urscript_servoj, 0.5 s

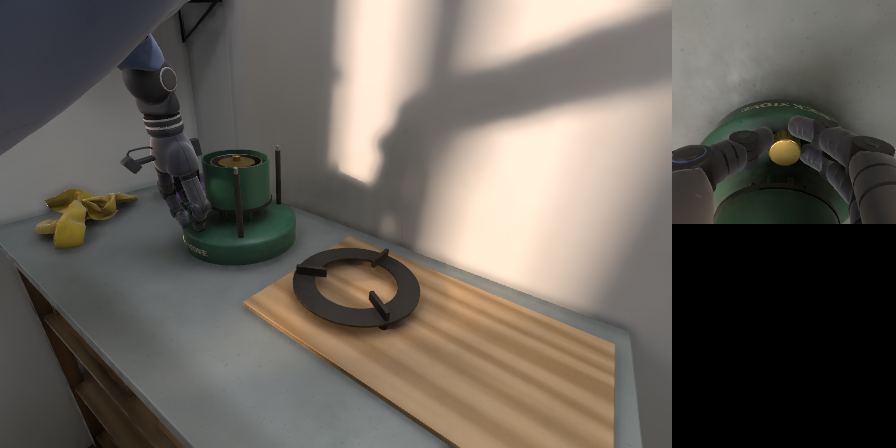R joints 124 -4 -109 104 -64 21 118, 622 242 923, 14 -1 -99, 16 99 1, 19, tips 0 -22 176, 15 13 176, -15 27 178. Torso joints 531. Camera 266 -331 1239, 75 48 -45, 56 -82 6
servoj([2.1662, -0.0783, -1.9082, 1.8095, -1.1155, 0.3605, 2.0526])
rq_move(223)
set_thumb([0.000, -0.022, 0.176])
set_index([0.015, 0.013, 0.176])
set_middle([-0.015, 0.027, 0.178])
set_torso([0.531])

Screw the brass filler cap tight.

servoj([2.1414, -0.1086, -1.8825, 1.7573, -1.2020, 0.3851, 2.3815])
rq_move(217)
set_thumb([0.000, -0.024, 0.176])
set_index([0.015, 0.016, 0.176])
set_middle([-0.015, 0.029, 0.178])
set_torso([0.530])
